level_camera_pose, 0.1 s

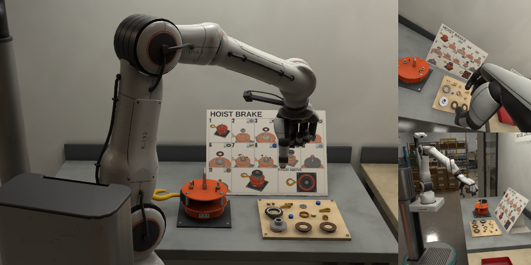R 235 562 1263, -1 100 -1, 26 2 97, 34, tips 22 26 169, 23 100 159, 9 62 106, -14 57 95, -30 55 85. Base. Camera 1648, 0 36 93, 100 0 0
R559641566499600499526502597034t500500500i500500500m500500500r500500500l500500500 B500500500

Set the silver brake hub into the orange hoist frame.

R560646572500600500526500596027t500505489i501494498l501500500
